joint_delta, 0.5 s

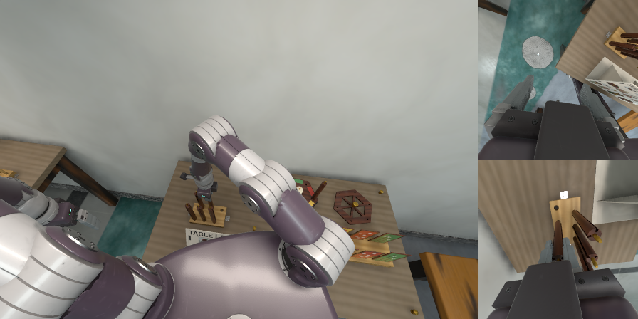R joints -34 67 4 94 0 15 141, 407 42 186, 1 0 -100, -96 30 -1, 21. L joints 46 12 23 115 0 31 -46, 280 421 406, -1 -1 -100, 0 -100 1, 94. Torso joints 957. Base. Camera 13 -12 1021, 55 -12 -83, -21 -98 0

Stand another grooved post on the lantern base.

R633444525563494471389479 B500500500
